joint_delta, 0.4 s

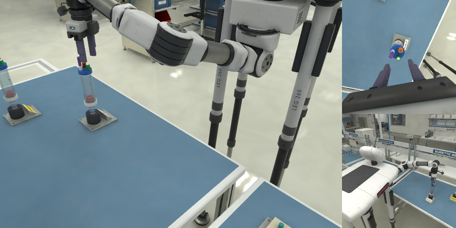R joints 14 108 76 81 74 106 154, 537 -459 279, 1 1 -100, -96 -28 -1, 48. Torso joints 647. Base. Camera 1116 260 642, -69 -46 -56, -56 83 1

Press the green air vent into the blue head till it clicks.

R485536464494467538499501
